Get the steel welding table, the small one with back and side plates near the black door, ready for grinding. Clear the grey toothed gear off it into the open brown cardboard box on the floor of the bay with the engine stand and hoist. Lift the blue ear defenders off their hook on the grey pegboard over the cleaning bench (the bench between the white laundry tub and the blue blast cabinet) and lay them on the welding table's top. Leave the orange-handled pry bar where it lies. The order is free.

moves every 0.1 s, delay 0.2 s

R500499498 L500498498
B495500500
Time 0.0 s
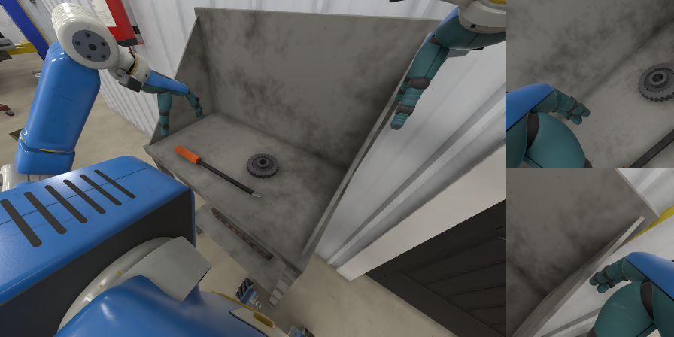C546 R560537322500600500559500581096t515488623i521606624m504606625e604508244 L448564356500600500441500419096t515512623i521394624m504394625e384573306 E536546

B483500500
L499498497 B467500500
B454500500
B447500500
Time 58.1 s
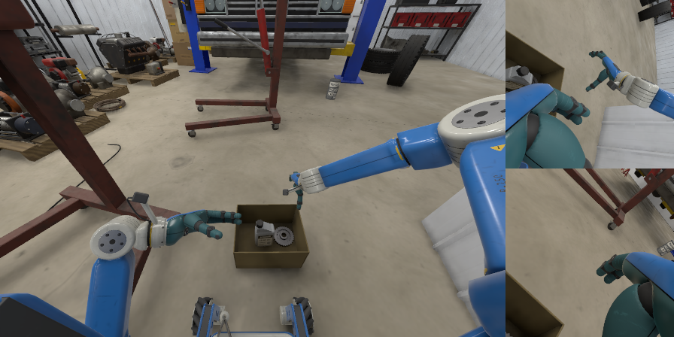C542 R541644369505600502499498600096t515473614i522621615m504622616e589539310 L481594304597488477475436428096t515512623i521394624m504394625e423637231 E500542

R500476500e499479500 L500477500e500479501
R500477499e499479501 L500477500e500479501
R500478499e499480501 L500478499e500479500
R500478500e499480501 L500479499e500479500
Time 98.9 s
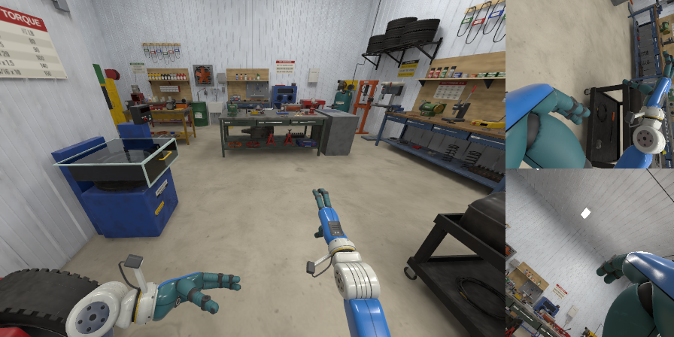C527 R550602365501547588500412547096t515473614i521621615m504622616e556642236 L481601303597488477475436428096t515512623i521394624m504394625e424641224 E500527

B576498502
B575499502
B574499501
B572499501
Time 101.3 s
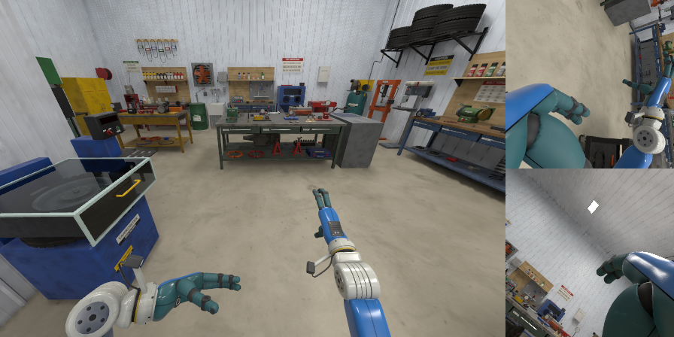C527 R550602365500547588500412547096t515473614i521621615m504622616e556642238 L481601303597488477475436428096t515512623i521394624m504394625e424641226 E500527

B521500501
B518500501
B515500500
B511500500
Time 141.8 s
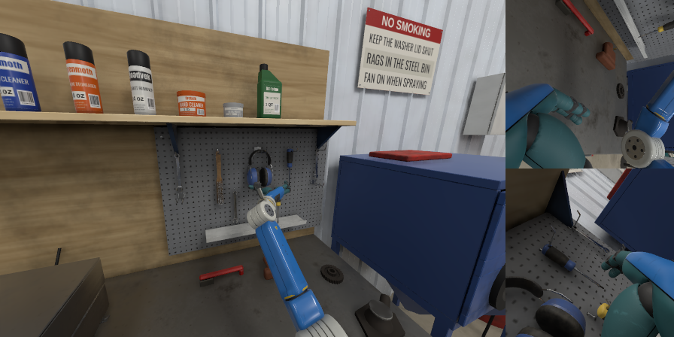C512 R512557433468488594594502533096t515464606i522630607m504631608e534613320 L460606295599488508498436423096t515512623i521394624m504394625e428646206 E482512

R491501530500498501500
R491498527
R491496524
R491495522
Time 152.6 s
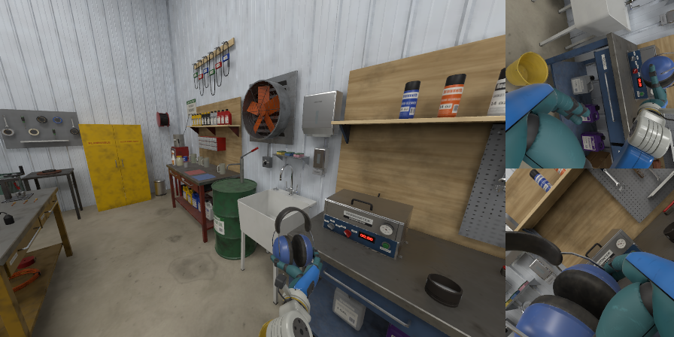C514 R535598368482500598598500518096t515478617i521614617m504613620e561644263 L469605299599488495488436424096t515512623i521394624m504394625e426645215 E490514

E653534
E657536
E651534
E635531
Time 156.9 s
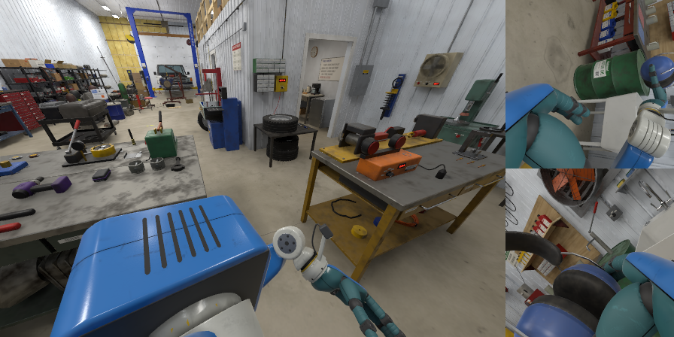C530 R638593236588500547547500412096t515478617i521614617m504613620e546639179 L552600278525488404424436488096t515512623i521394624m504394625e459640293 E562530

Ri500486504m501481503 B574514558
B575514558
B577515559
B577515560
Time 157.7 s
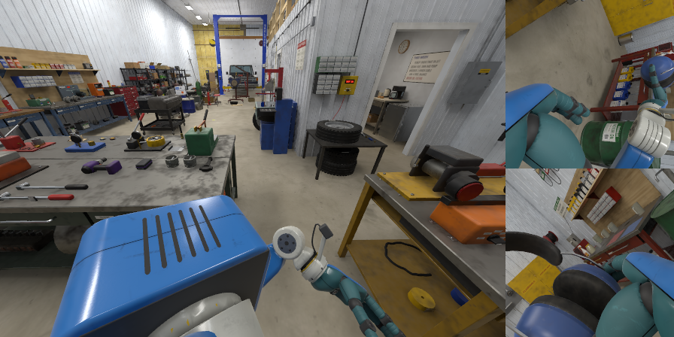C530 R638593236588500547547500412096t515478617i521614617m504613621e545639179 L552600278525488404424436488096t515512623i521394624m504394625e459640293 E562530

B575514558
B574514557
B574514557
B572513556
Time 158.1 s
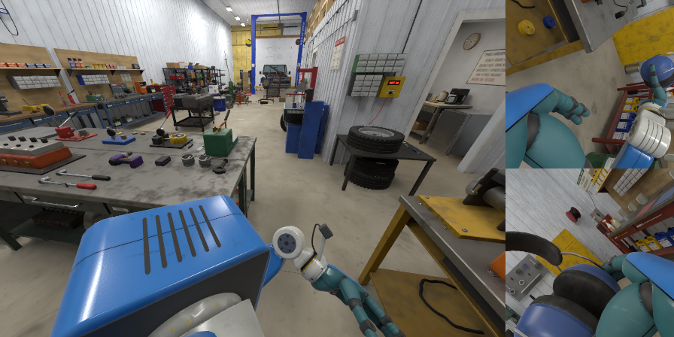C530 R638593236588500547547500412096t515478617i521614617m504613621e545639179 L552600278525488404424436488096t515512623i521394624m504394625e459640293 E562530

B571513555
B571514555
B569513554
B567513553
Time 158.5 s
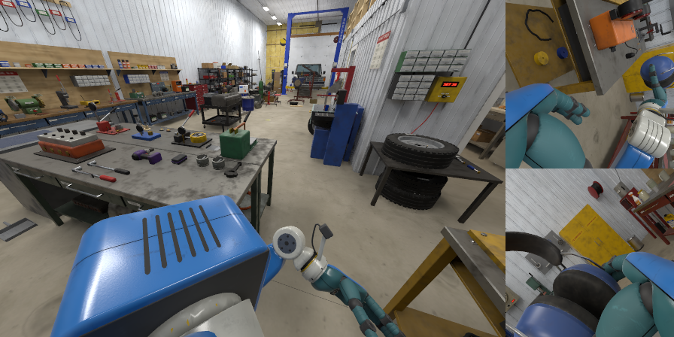C530 R638593236588500547547500412096t515478617i521614617m504613621e545639179 L552600278525488404424436488096t515512623i521394624m504394625e459640293 E562530

B565512550
B564512549
B561511548
B559511546
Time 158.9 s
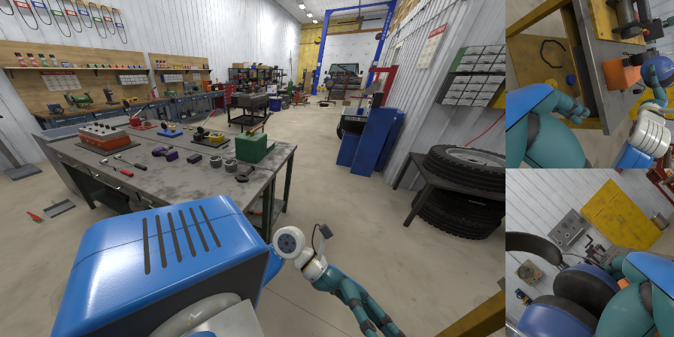C530 R638593236588500547547500412096t515478617i521614617m504613621e545639179 L552600278525488404424436488096t515512623i521394624m504394625e459640293 E562530

B557510544
B555509543
B551509540
B550509538
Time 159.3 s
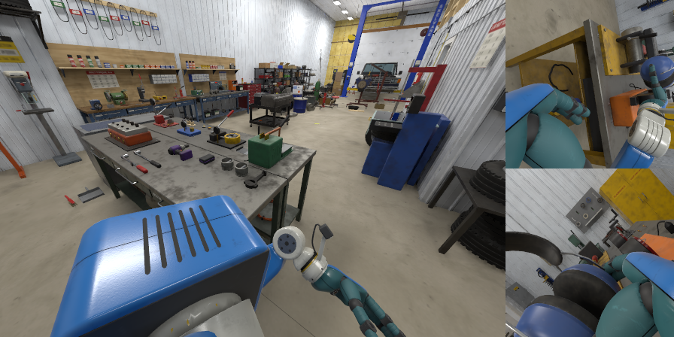C530 R638593236588500547547500412096t515478617i521614617m504613621e545639179 L552600277525488404424436488096t515512623i521394624m504394625e459640293 E562530

B547508536
B543507534
B540507532
B538506529
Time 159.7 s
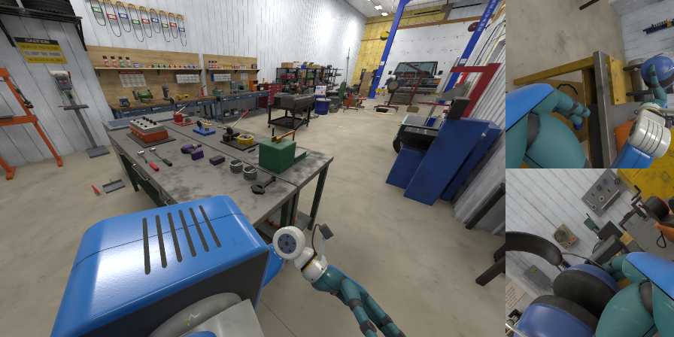C530 R638593236588500547547500412096t515478617i521614617m504613621e545639178 L552600277525488404424436488096t515512623i521394624m504394625e459640293 E562530

B535505526
B531505524
B527505522
B525504519
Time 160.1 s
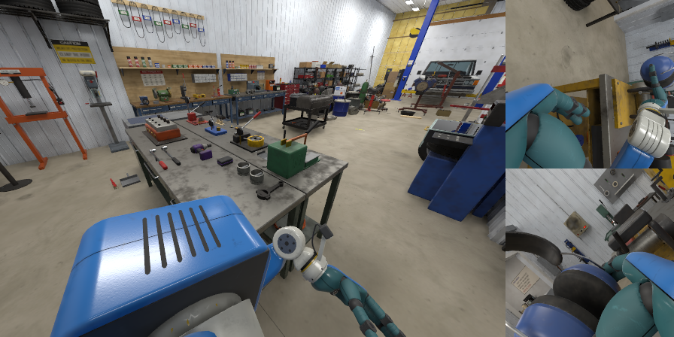C530 R638593236588500547547500412096t515478617i521614617m504613621e546639178 L552600277525488404424436488096t515512623i521394624m504394625e459640292 E562530

B521503516
B518502514
B514502512
Rt500525507i499487503 B511502508
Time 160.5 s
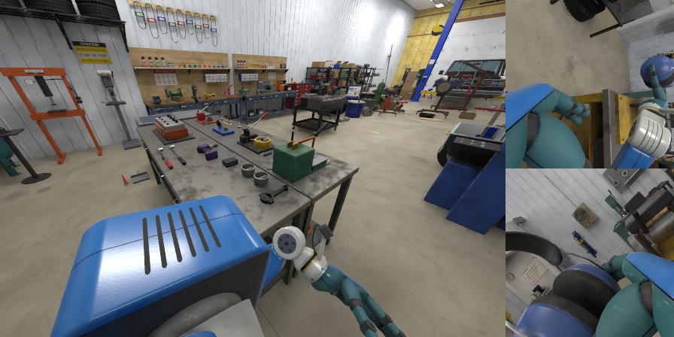C530 R638593235588500547547500412096t515478617i521614617m504613621e546639178 L552600277525488404424436488096t515512623i521394624m504394625e459640292 E562530

B507501505
B504500503
hold
hold
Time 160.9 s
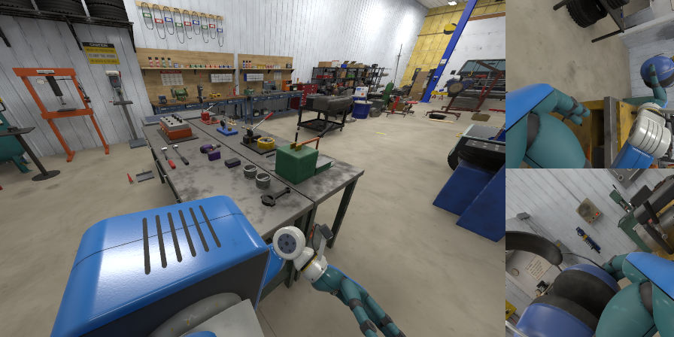C530 R638593236588500547547500412096t515478617i521614616m504613620e545639178 L552600277525488404424436488096t515512623i521394624m504394625e459640292 E562530

hold
hold
hold
E498501
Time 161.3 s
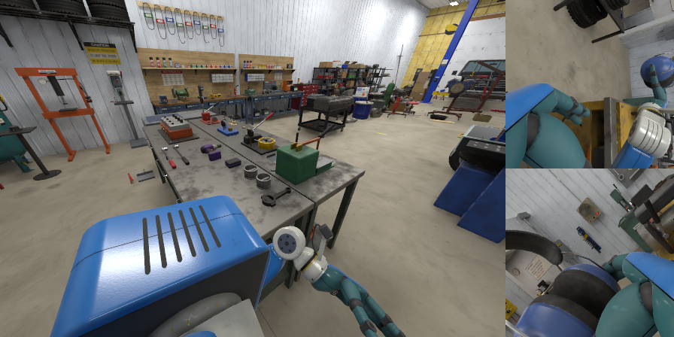C530 R638593236588500547547500412096t515478617i521614616m504613620e546639178 L552600277525488404424436488096t515512623i521394624m504394625e460640293 E562530

E482500
E454498
E419496
E388494
E366494
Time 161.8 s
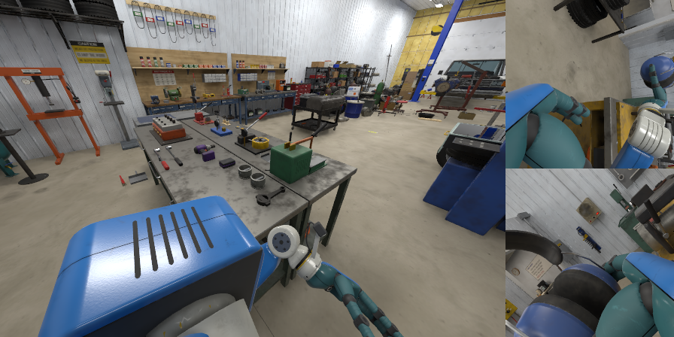C530 R638593245585500553553500415096t515478617i521614616m504613620e549639182 L549600281532488406425436483096t515512623i521394624m504394625e456640290 E558530

E356493
E360493
E377494
E406495
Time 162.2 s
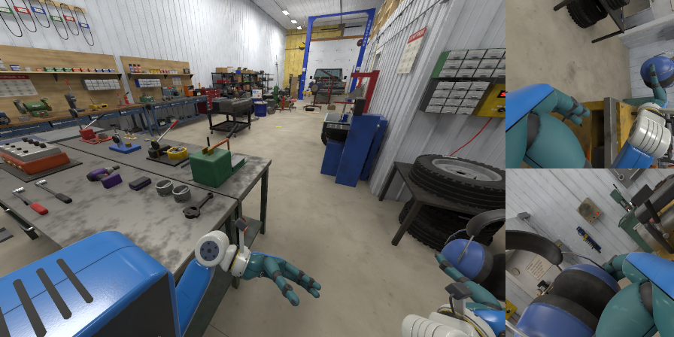C528 R612594314547500588588500453096t515478617i521614616m504613620e567639215 L517600301574488434444436448096t515512623i521394624m504394625e431640262 E528528

E442497
hold
hold
hold
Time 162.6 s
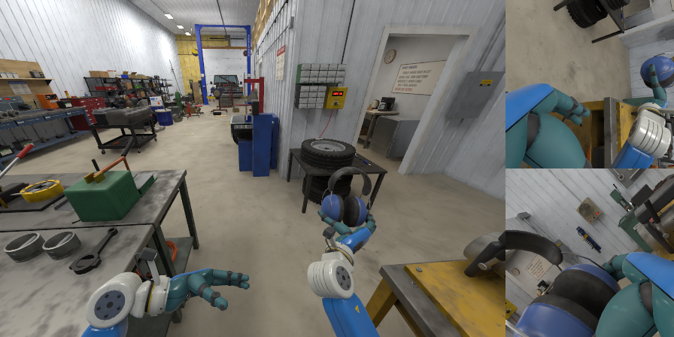C527 R564594357504500600600500496096t515478617i521614616m504613620e566640248 L484601303596488473472436429096t515512623i521394624m504394625e424641231 E502527

hold
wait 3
B502500500
B505500500
B508500501
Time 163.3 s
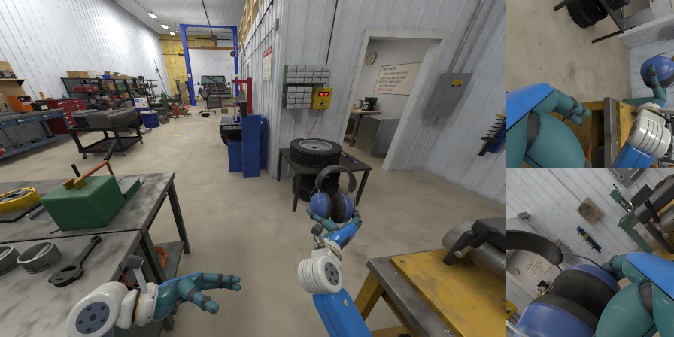C527 R559594359500500600600500500096t515478617i521614616m504613620e566640250 L481601303597488477475436428096t515512623i521394624m504394625e424641228 E500527

B511500501
B515500501
B518500501
B521499501
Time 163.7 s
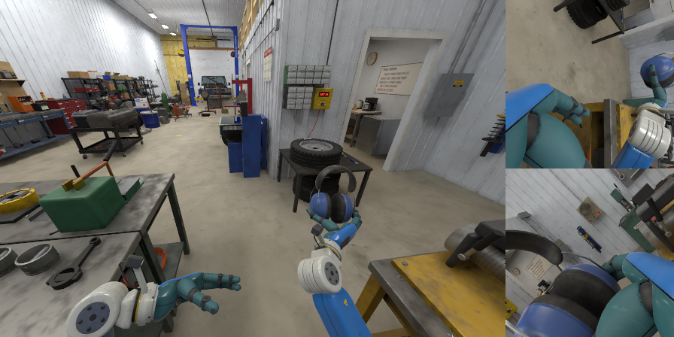C527 R559594359500500600600500500096t515478617i521614616m504613620e566640251 L481601303597488477475436428096t515512623i521394624m504394625e424641229 E500527

B525499501
B528500502
B531500502
B534499502
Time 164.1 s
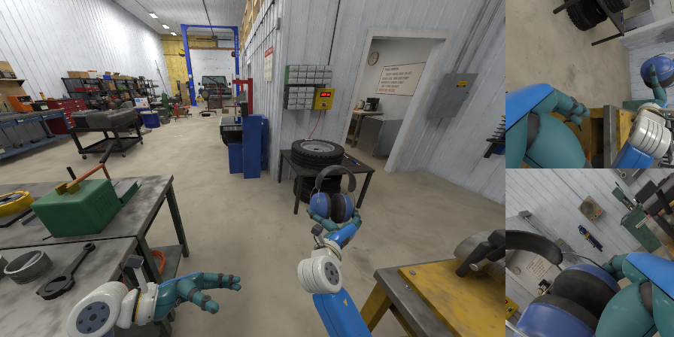C527 R559594359500500600600500500096t515478617i521614616m504613620e566640251 L481601303597488477475436428096t515512623i521394624m504394625e424641229 E500527

B538499502
B541500502
B544500503
B546500503
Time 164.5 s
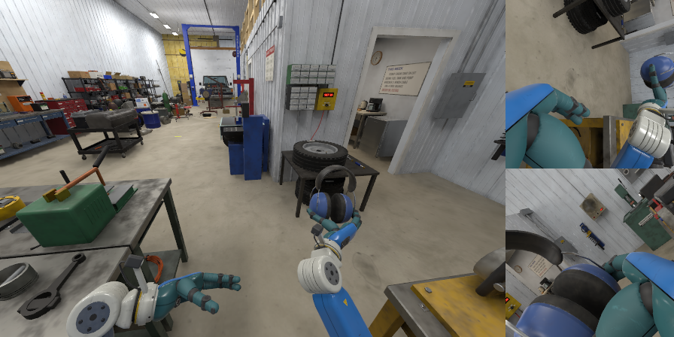C527 R559594359500500600600500500096t515478617i521614616m504613620e566640251 L481601303597488477475436428096t515512623i521394624m504394625e424641229 E500527

B549499503
B552499503
B554499503
B557500503
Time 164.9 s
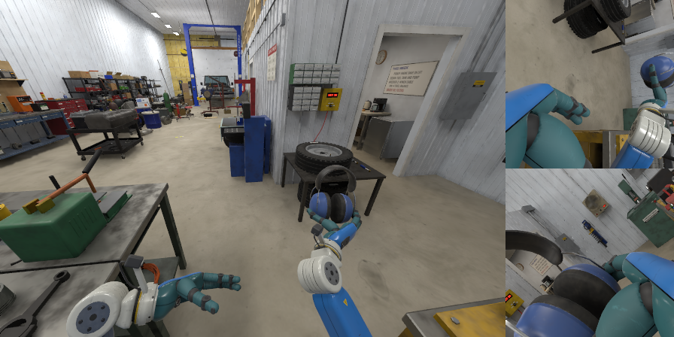C527 R559594359500500600600500500096t515478617i521614616m504613620e566640251 L481601303597488477475436428096t515512623i521394624m504394625e424641229 E500527

B559499504
B560499504
B563499504
B566500504
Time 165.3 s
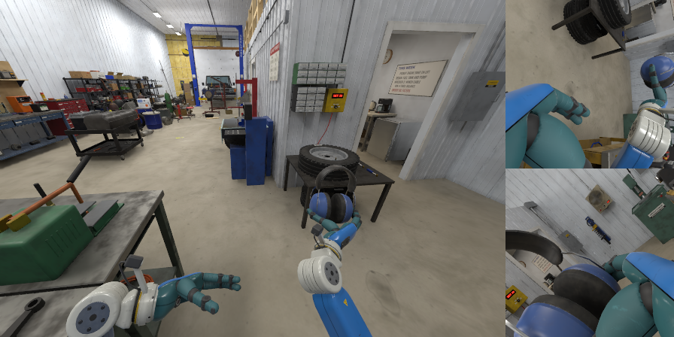C527 R559594359500500600600500500096t515478617i521614616m504613620e566640250 L481601303597488477475436428096t515512623i521394624m504394625e424641228 E500527

B568500504
B569499504
B571499504
B571499504
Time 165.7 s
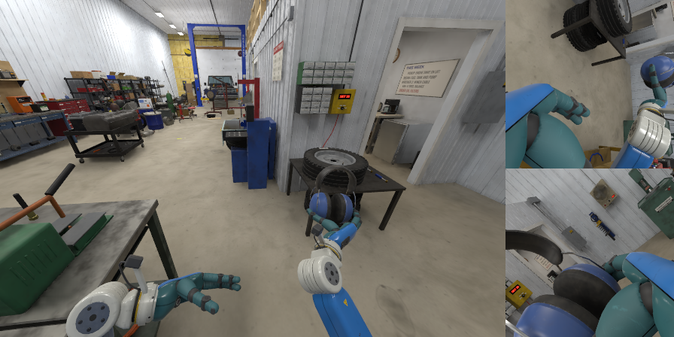C527 R559594359500500600600500500096t515478617i521614616m504613620e565640251 L481601303597488477475436428096t515512623i521394624m504394625e424641229 E500527

B573499504
B574499504
B575500505
B575500505
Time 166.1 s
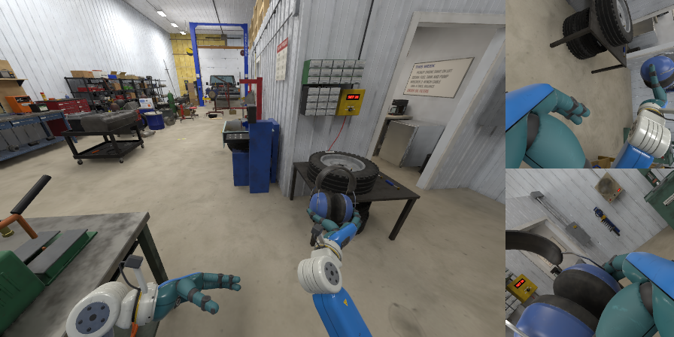C527 R559594359500500600600500500096t515478617i521614616m504613620e566640250 L481601303597488477475436428096t515512623i521394624m504394625e424641228 E500527

B577499504
B577499504
B577499505
B578499505
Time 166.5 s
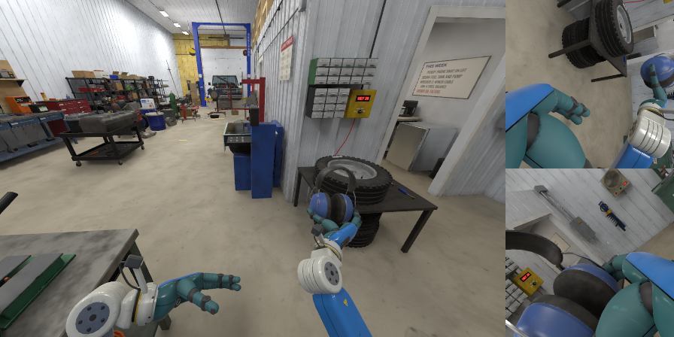C527 R559594359500500600600500500096t515478617i521614616m504613620e566640250 L481601303597488477475436428096t515512623i521394624m504394625e424641228 E500527

B577499505
B578499505
B576499504
B577499504
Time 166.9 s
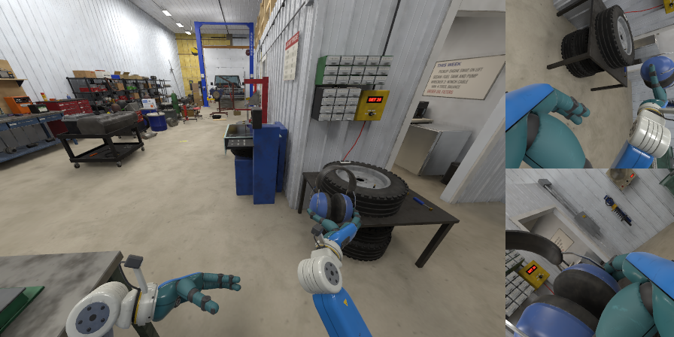C527 R559594359500500600600500500096t515478617i521614616m504613620e566640251 L481601303597488477475436428096t515512623i521394624m504394625e424641229 E500527

B577500505
B576500505
B576499504
B574499504
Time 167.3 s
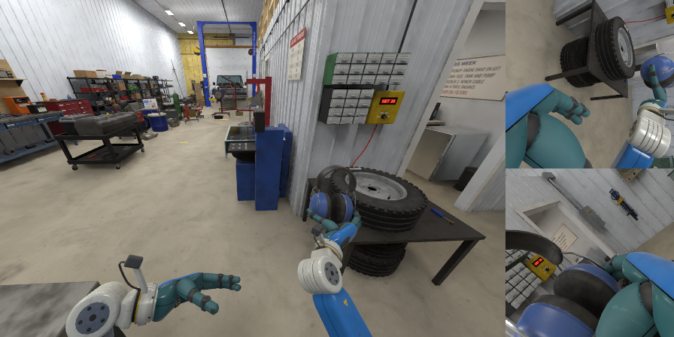C527 R559594359500500600600500500096t515478617i521614616m504613620e565640250 L481601303597488477475436428096t515512623i521394624m504394625e424641228 E500527

B573499504
B572499504
Rt499525507i500487504 B571499505
B568500505
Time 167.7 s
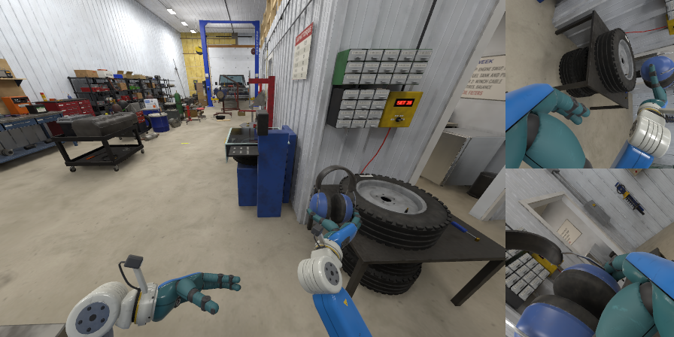C527 R559594359500500600600500500096t515478617i521614616m504613620e566640250 L481601303597488477475436428096t515512623i521394624m504394625e424641228 E500527

B567499504
B565499503
B564499504
B560500504
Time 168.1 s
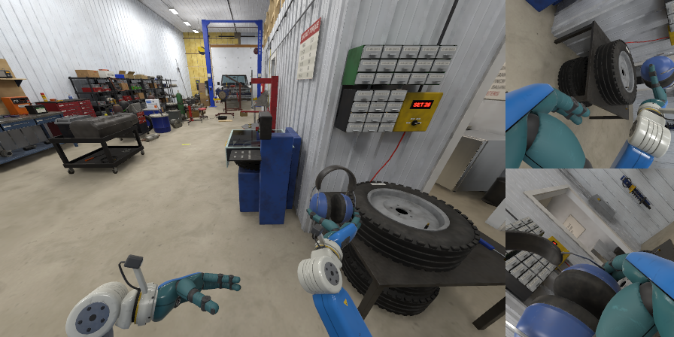C527 R559594359500500600600500500096t515478617i521614616m504613620e566640250 L481601303597488477475436428096t515512623i521394624m504394625e424641228 E500527

B559499503
B557499503
B554499503
B550500503
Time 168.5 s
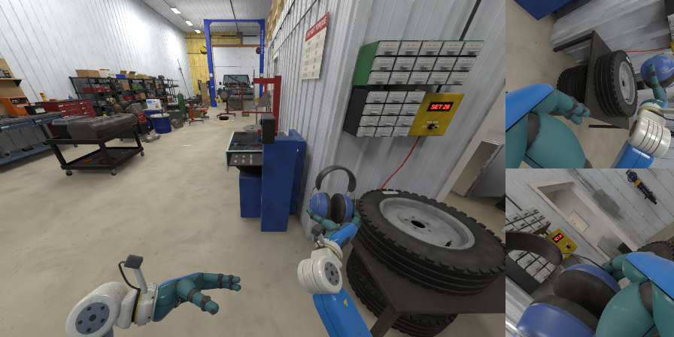C527 R559594359500500600600500500096t515478617i521614616m504613620e566640250 L481601303597488477475436428096t515512623i521394624m504394625e424641228 E500527

B548500503
B546500503
B544499503
B540499502
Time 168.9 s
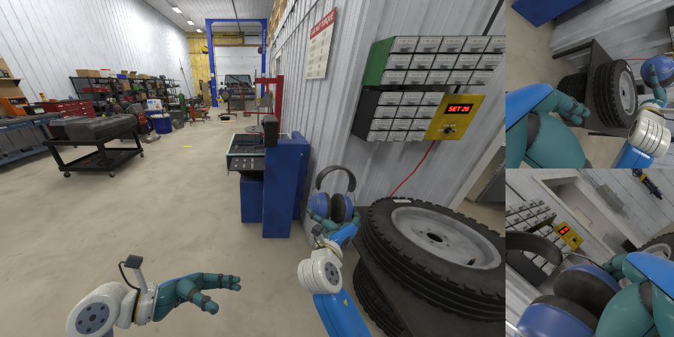C527 R559594359500500600600500500096t515478617i521614616m504613620e565640250 L481601303597488477475436428096t515512623i521394624m504394625e424641228 E500527

B537500502
B534500502
B531499502
B527499502
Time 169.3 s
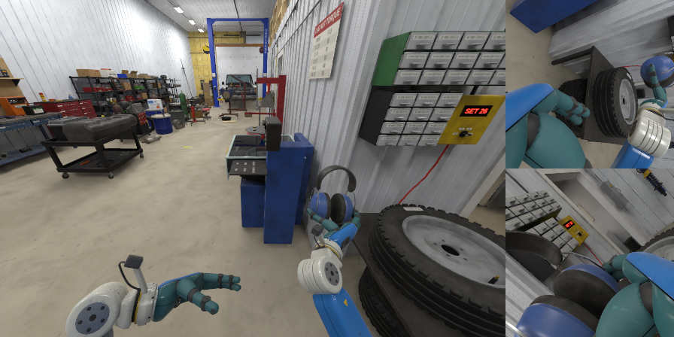C527 R559594359500500600600500500096t515478617i521614616m504613620e566640250 L481601303597488477475436428096t515512623i521394624m504394625e424641228 E500527

B524500502
B521500501
B518500501
B514500501
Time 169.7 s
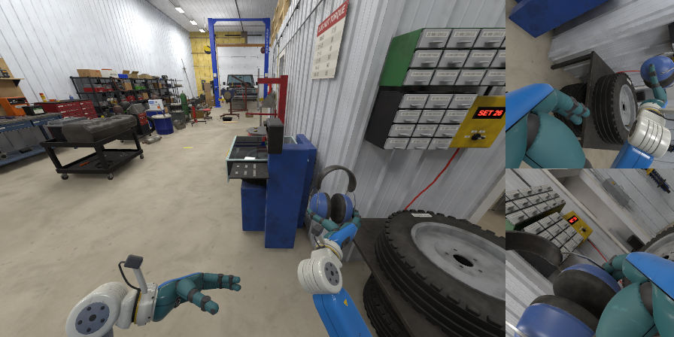C527 R559594359500500600600500500096t515478617i521614616m504613620e566640250 L481601303597488477475436428096t515512623i521394624m504394625e424641228 E500527

B511500500
B507500500
B504500500
hold
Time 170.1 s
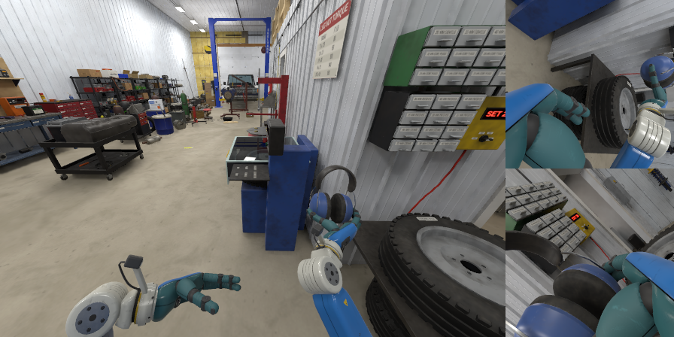C527 R559594359500500600600500500096t515478617i521614616m504613620e566640250 L481601303597488477475436428096t515512623i521394624m504394625e424641228 E500527

hold
hold
Rt501525507
hold
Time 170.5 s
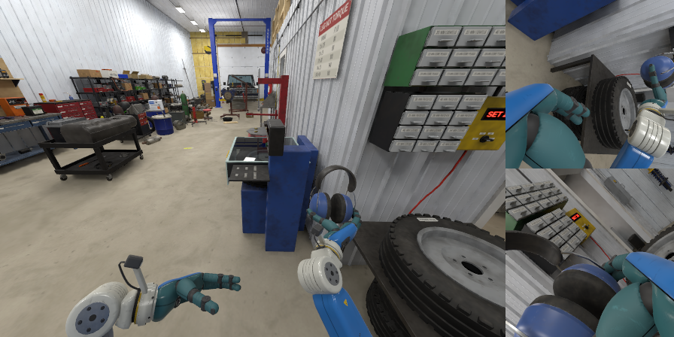C527 R559594359500500600600500500096t515478617i521614616m504613620e566640250 L481601303597488477475436428096t515512623i521394624m504394625e424641228 E500527

hold
B501500500
B503501501
B506503501
B509505502
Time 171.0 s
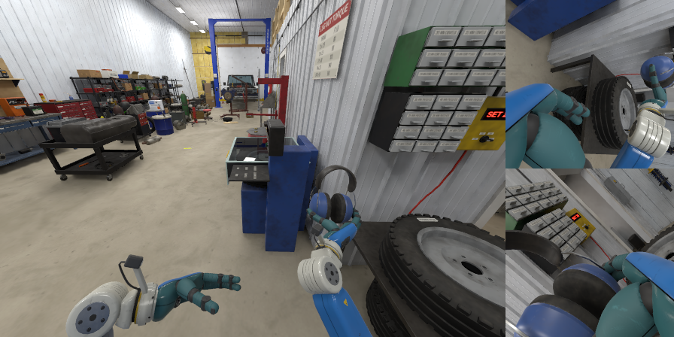C527 R559594359500500600600500500096t515478617i521614616m504613620e566640250 L481601303597488477475436428096t515512623i521394624m504394625e424641228 E500527

B512506503
B515507503
B518508504
B522510505
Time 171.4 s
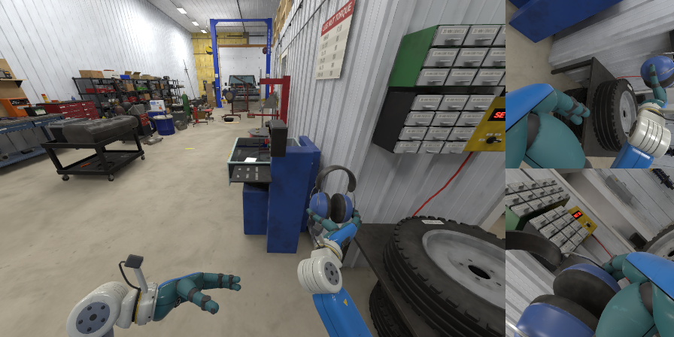C527 R559594359500500600600500500096t515478617i521614616m504613620e566640250 L481601303597488477475436428096t515512623i521394624m504394625e424641228 E500527

B525512505
B527513506
B530514507
B533516508
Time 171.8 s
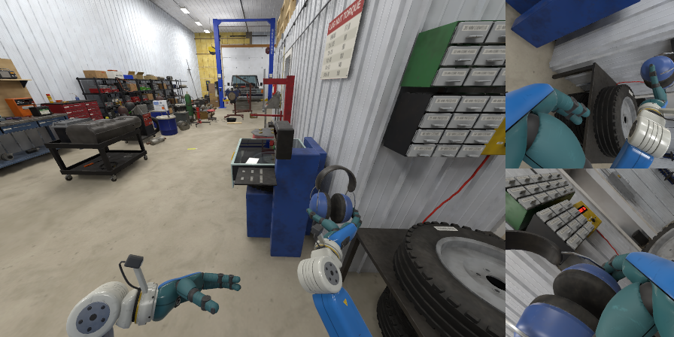C527 R559594359500500600600500500096t515478617i521614616m504613620e566640249 L481601303597488477475436428096t515512623i521394624m504394625e424641227 E500527

B536517508
B539519508
B541520509
B544521510
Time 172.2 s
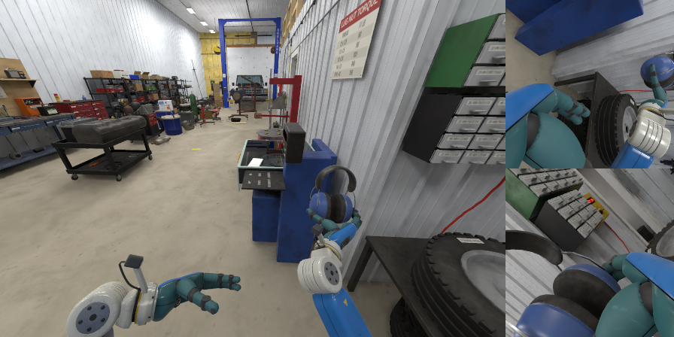C527 R559594359500500600600500500096t515478617i521614616m504613620e566640248 L481601303597488477475436428096t515512623i521394624m504394625e425641227 E500527

B546521510
B549523511
B551525511
B552526512
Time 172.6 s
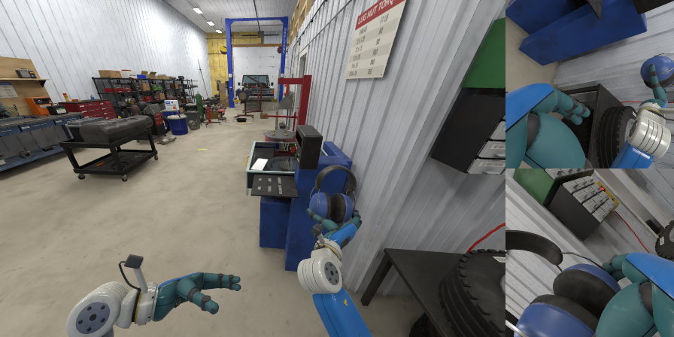C527 R559594359500500600600500500096t515478617i521614616m504613620e567640248 L481601303597488477475436428096t515512623i521394624m504394625e425641226 E500527

B554526512
B557527513
B559529513
B560529513
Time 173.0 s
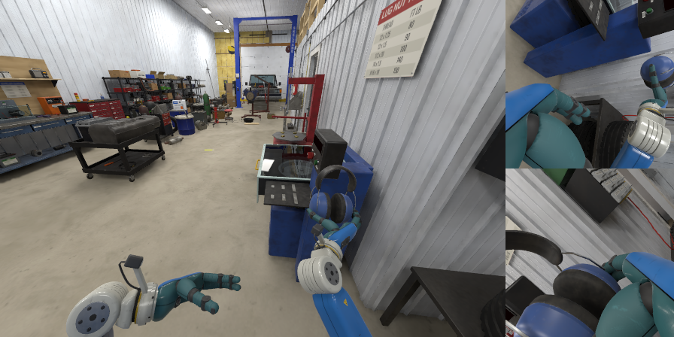C527 R559594359500500600600500500096t515478617i521614616m504613620e567640247 L481601303597488477475436428096t515512623i521394624m504394625e425641226 E500527

B561529514
B563530514
B564531514
B566532515
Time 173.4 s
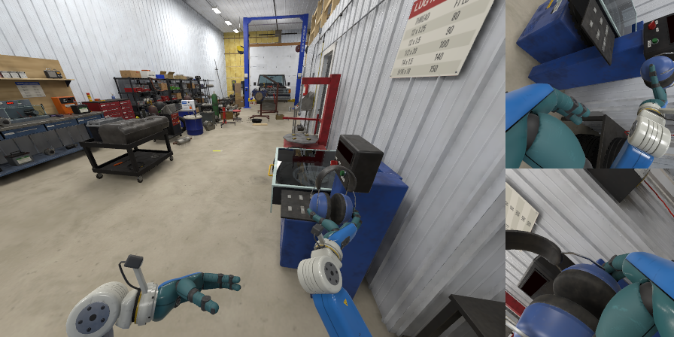C527 R559594359500500600600500500096t515477617i521614616m504613620e567640247 L481601303597488477475436428096t515512623i521394624m504394625e425641225 E500527

B567533515
B568533515
B569533515
B569533515
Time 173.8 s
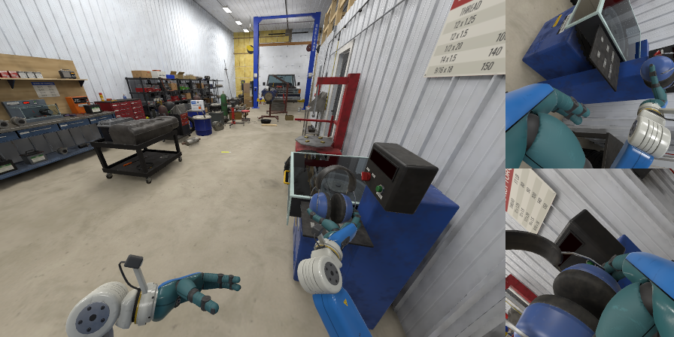C527 R559594359500500600600500500096t515478617i521614616m504613620e567640246 L481601303597488477475436428096t515512623i521394624m504394625e425641225 E500527

B569534515
B569534516
B570534516
B570534516
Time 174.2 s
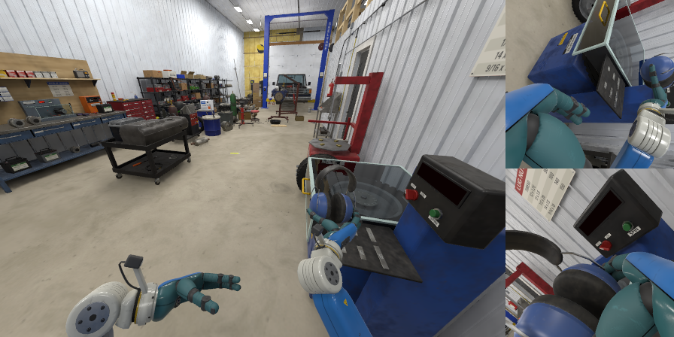C527 R559594359500500600600500500096t515478617i521614616m504613620e567640246 L481601303597488477475436428096t515512623i521394624m504394625e425641225 E500527

B570535516
B570534516
B569533515
B569533515
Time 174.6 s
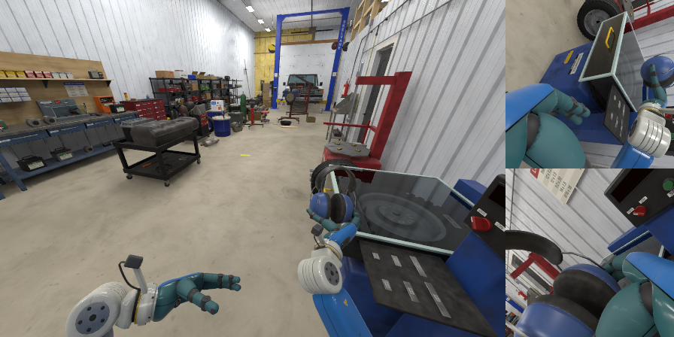C527 R559594359500500600600500500096t515478617i521614616m504613620e567640246 L481601303597488477475436428096t515512623i521394624m504394625e425641225 E500527

B567533515
B568533515
B567532515
B564531514
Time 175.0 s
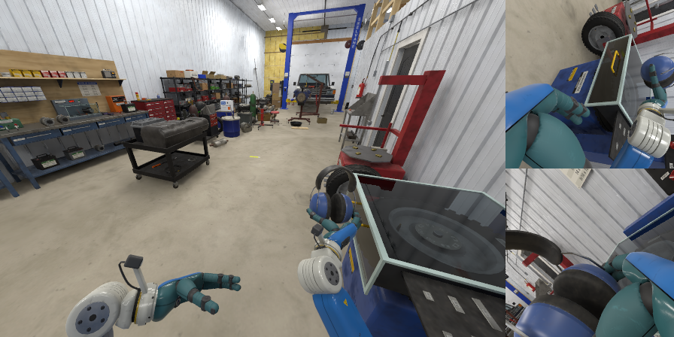C527 R559594359500500600600500500096t515477617i521614616m504613620e567640246 L481601303597488477475436428096t515512623i521394624m504394625e425641225 E500527

B564532514
B563531514
B561529514
B561529514
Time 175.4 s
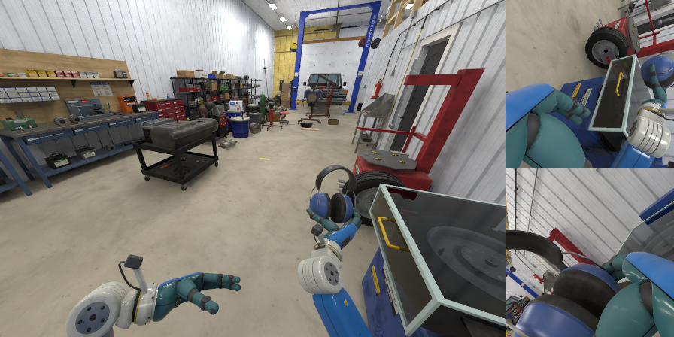C527 R559594359500500600600500500096t515478617i521614616m504613620e567640246 L481601303597488477475436428096t515512623i521394624m504394625e425641225 E500527

B559528513
B557527513
B554527512
B552526511
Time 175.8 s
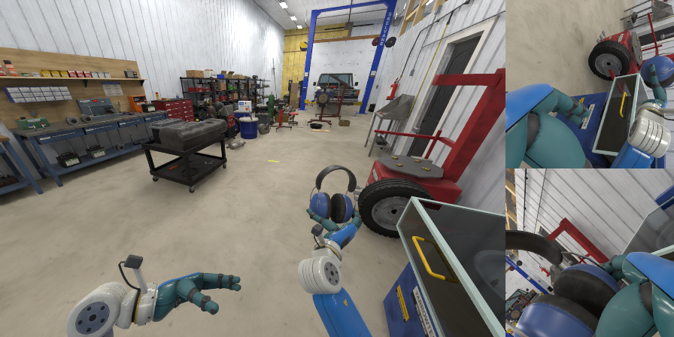C527 R559594359500500600600500500096t515478617i521614616m504613620e567640247 L481601303597488477475436428096t515512623i521394624m504394625e426641225 E500527

B551524511
B548522511
B546522510
B543521510
